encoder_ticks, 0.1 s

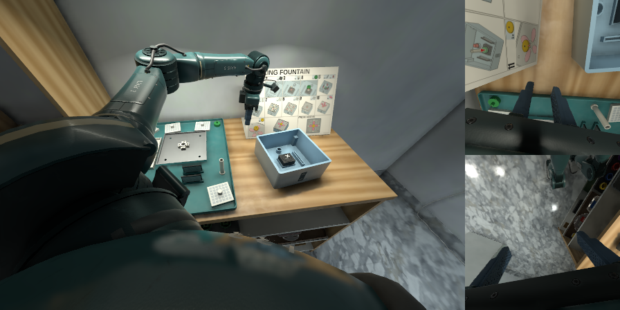R joints -4 118 35 124 -50 96 -134, 295 -294 320, 0 0 -100, 0 100 0, 110. L joints 99 51 -105 71 -84 89 -30, 537 394 124, -5 6 -100, -75 -66 0, 30. Torso joints 353. Base. Head 43 46. Camera 88 55 482, 51 48 -71, 69 -73 0
2006,3395,2441,3456,1481,3141,522,110,3177,2629,855,2854,1087,3057,1709,30,353,0,0,2048,2542,2567

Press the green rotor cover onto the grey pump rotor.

2005,3394,2440,3457,1479,3140,522,110,3179,2662,846,2813,1057,3050,1410,30,354,0,0,2048,2542,2566
